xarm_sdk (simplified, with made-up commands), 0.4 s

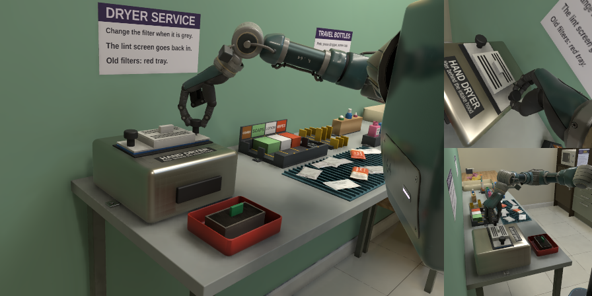R 435 -471 160, 0 -2 -100, 100 -9 0, 19, tips 16 29 124, 24 65 125, 5 62 125, -10 43 56, -22 42 51. Base. Camera 215 378 372, 17 -94 -30, -98 -20 8
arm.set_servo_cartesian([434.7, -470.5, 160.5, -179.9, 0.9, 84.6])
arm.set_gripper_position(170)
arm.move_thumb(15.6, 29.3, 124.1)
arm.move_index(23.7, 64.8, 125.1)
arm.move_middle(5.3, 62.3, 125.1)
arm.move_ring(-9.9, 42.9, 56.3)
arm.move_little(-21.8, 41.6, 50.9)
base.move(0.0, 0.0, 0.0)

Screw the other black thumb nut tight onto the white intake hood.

arm.set_servo_cartesian([434.6, -469.8, 157.7, -180.1, 0.7, 53.5])
arm.set_gripper_position(32)
arm.move_thumb(18.5, 62.4, 109.7)
arm.move_index(21.4, 47.8, 119.1)
arm.move_middle(4.9, 44.6, 116.5)
arm.move_ring(-10.0, 42.9, 56.1)
arm.move_little(-21.3, 41.4, 51.0)
